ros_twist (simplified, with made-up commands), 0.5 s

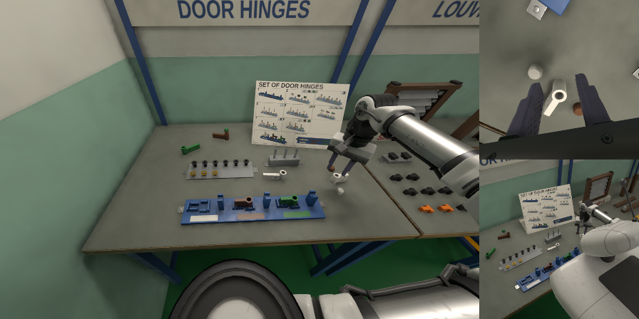R 614 -358 112, 0 -1 -100, 68 73 0, 37. Base. Camera 252 -3 518, 72 -3 -69, -4 -100 0

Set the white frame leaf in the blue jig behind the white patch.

twist: {linear: {x: 0.040, y: -0.089, z: -0.048}, angular: {x: 0.00, y: -0.01, z: -1.32}}
gripper: {position: 0.037}
cmd_vel: {linear: {x: 0.000, y: 0.000}, angular: {z: 0.000}}
